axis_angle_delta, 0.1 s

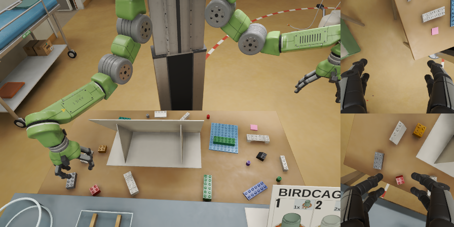R 412 -481 130, -1 1 -100, -26 96 1, 61, tips 18 -38 146, 18 39 146, -18 39 146, -18 -38 146. L 297 510 205, 0 0 -100, -59 -80 0, 126, tips 18 74 147, 18 -74 147, -18 -74 147, -18 74 147. Base. Camera 842 -151 802, -68 5 -73, 15 99 -7

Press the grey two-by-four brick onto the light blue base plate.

right position: -1.2 -4.7 -3.7; rotation: -0.04 -0.02 -1.00 11.5; gripper: 6.1; thumb: 0.0 0.0 0.0; index: 0.0 0.0 0.0; middle: 0.0 0.0 0.0; ring: 0.0 0.0 0.0
left position: 0.0 0.0 0.0; rotation: 0.46 0.87 0.20 0.1
base: 0.0 0.0 0.0
